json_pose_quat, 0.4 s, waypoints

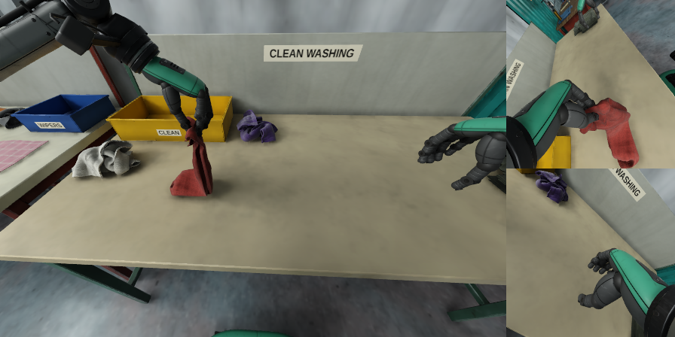R 440 -359 1001, -1 1 -100, 100 10 0, 59, tips 15 10 124, 21 84 126, 4 84 126, -12 85 122, -28 87 109. L 502 150 1047, -1 2 -100, -21 98 2, 3, tips 15 -36 126, 22 -54 127, 3 -54 126, -13 -48 122, -28 -49 109. Base. Head 3 32. Camera 176 4 1236, 73 4 -68, 5 -100 -1
{"right": {"position": [0.440, -0.359, 1.001], "rotation": [0.005, -0.672, -0.740, -0.002], "gripper": 0.059, "thumb": [0.015, 0.010, 0.124], "index": [0.021, 0.084, 0.126], "middle": [0.004, 0.084, 0.126], "ring": [-0.012, 0.085, 0.122], "little": [-0.028, 0.087, 0.109]}, "left": {"position": [0.502, 0.150, 1.047], "rotation": [0.004, 0.106, -0.994, -0.010], "gripper": 0.003, "thumb": [0.015, -0.036, 0.126], "index": [0.022, -0.054, 0.127], "middle": [0.003, -0.054, 0.126], "ring": [-0.013, -0.048, 0.122], "little": [-0.028, -0.049, 0.109]}, "base": [0.000, 0.000, 0.000], "head": [0.050, 0.550]}

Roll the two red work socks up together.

{"left": {"position": [0.507, 0.134, 1.031], "rotation": [0.004, 0.110, -0.994, -0.019], "gripper": 0.000, "thumb": [0.017, -0.060, 0.117], "index": [0.020, -0.040, 0.121], "middle": [0.004, -0.047, 0.123]}}
